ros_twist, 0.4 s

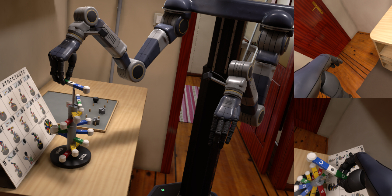R 607 -397 1053, 1 1 -100, 99 -11 1, 10, tips 15 35 124, 23 60 126, 6 60 125, -10 43 56, -22 42 51. L 472 126 951, 0 0 -100, -100 0 0, 96, tips 15 12 123, 21 -106 124, 4 -106 125, -13 -107 122, -28 -104 102. Base. Camera 1460 254 1417, -87 -35 -35, -41 90 12

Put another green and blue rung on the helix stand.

right_twist: {linear: {x: -0.029, y: 0.000, z: -0.015}, angular: {x: 0.07, y: -0.07, z: 0.00}}
right_gripper: {position: 0.000}
right_thumb: {thumb_x: 0.000, thumb_y: 0.000, thumb_z: 0.000}
right_index: {index_x: 0.000, index_y: 0.000, index_z: 0.000}
right_middle: {middle_x: 0.000, middle_y: 0.000, middle_z: 0.000}
right_ring: {ring_x: 0.000, ring_y: 0.000, ring_z: 0.000}
right_little: {little_x: 0.000, little_y: 0.000, little_z: 0.000}
left_twist: {linear: {x: 0.000, y: 0.000, z: 0.000}, angular: {x: 0.00, y: 0.00, z: 0.00}}
left_gripper: {position: 0.096}
left_thumb: {thumb_x: 0.000, thumb_y: 0.000, thumb_z: 0.000}
left_index: {index_x: 0.000, index_y: 0.000, index_z: 0.000}
left_middle: {middle_x: 0.000, middle_y: 0.000, middle_z: 0.000}
left_ring: {ring_x: 0.000, ring_y: 0.000, ring_z: 0.000}
left_little: {little_x: 0.000, little_y: 0.000, little_z: 0.000}
cmd_vel: {linear: {x: 0.000, y: 0.000}, angular: {z: 0.000}}
